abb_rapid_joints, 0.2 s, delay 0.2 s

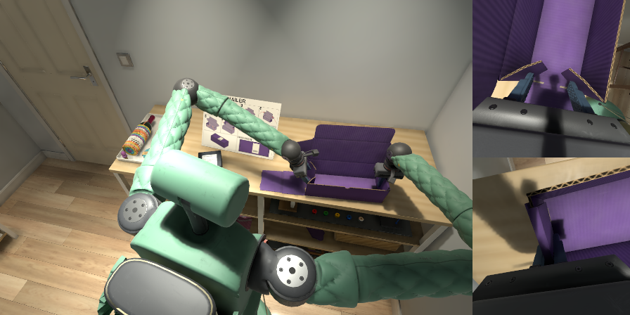R joints 98 70 -107 103 -90 79 -162, 735 -509 869, 0 0 -100, -25 97 0, 9. L joints 105 17 -114 114 -107 44 29, 651 -187 891, 23 -42 -88, -96 -25 -14, 68. Torso joints 606. Base. Camera -185 -260 1902, 60 32 -74, 40 -91 -7
T_ROB_R: MoveAbsJ [97.9,69.7,-107.5,102.6,-89.9,79.2,-161.9], vmax, fine, tool0;
T_ROB_R: g_MoveTo 9.3;
T_ROB_L: MoveAbsJ [104.6,16.7,-113.9,114.3,-107.2,43.9,29.2], vmax, fine, tool0;
T_ROB_L: g_MoveTo 67.9;
Set_torso [606.0];
Set_base [0.0,0.0,0.0];

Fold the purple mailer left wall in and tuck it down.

T_ROB_R: MoveAbsJ [97.9,69.6,-107.5,102.6,-90.0,79.1,-161.8], vmax, fine, tool0;
T_ROB_R: g_MoveTo 6.3;
T_ROB_L: MoveAbsJ [103.9,13.8,-113.1,111.2,-106.7,44.0,29.2], vmax, fine, tool0;
T_ROB_L: g_MoveTo 99.9;
